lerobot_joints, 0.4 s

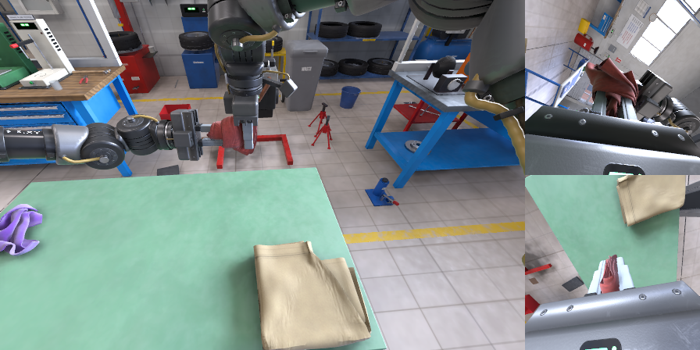R joints 134 -12 -126 75 -56 53 89, 531 33 1225, 0 0 -100, -100 0 0, 18. L joints 105 45 -127 106 29 31 -158, 530 78 1242, 0 -100 0, 33 0 95, 17. Torso joints 809. Base. Head 0 45. Camera 132 0 1507, 71 0 -71, 0 -100 0
{"right_j1.pos": 134.1, "right_j2.pos": -11.9, "right_j3.pos": -125.7, "right_j4.pos": 75.0, "right_j5.pos": -55.6, "right_j6.pos": 52.9, "right_j7.pos": 89.3, "right_grip.pos": 16, "left_j1.pos": 104.6, "left_j2.pos": 44.8, "left_j3.pos": -126.7, "left_j4.pos": 106.2, "left_j5.pos": 29.5, "left_j6.pos": 31.0, "left_j7.pos": -157.8, "left_grip.pos": 16, "t1.pos": 809.1, "forward.pos": 0.0, "left.pos": 0.0, "turn_left.pos": 0.0, "pan.pos": 0.0, "tilt.pos": 45.0}

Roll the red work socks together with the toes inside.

{"right_j1.pos": 134.1, "right_j2.pos": -12.0, "right_j3.pos": -125.6, "right_j4.pos": 75.0, "right_j5.pos": -55.6, "right_j6.pos": 53.0, "right_j7.pos": 89.3, "right_grip.pos": 13, "left_j1.pos": 105.0, "left_j2.pos": 45.3, "left_j3.pos": -127.8, "left_j4.pos": 106.0, "left_j5.pos": 30.4, "left_j6.pos": 31.9, "left_j7.pos": -169.2, "left_grip.pos": 16, "t1.pos": 809.0, "forward.pos": 0.0, "left.pos": 0.0, "turn_left.pos": 0.0, "pan.pos": 0.0, "tilt.pos": 45.0}
